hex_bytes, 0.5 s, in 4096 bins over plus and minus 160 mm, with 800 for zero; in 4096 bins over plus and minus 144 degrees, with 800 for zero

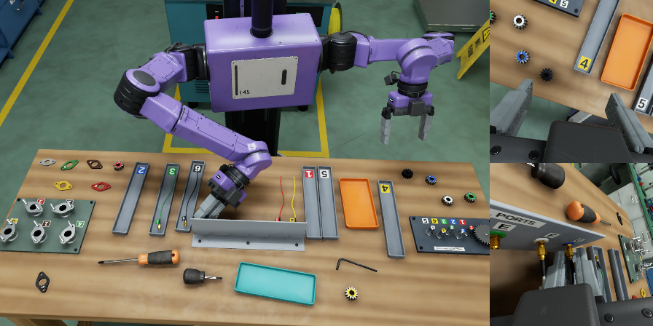R -112 909 550, -66 43 -62, -57 -82 3, 14. L 419 796 729, 4 93 -37, -99 0 -12, 94. Base. Camera 950, 0 78 63, 100 0 0

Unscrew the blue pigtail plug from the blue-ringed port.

7FF80A7F9A84800A20D80800800800800800800000802800801
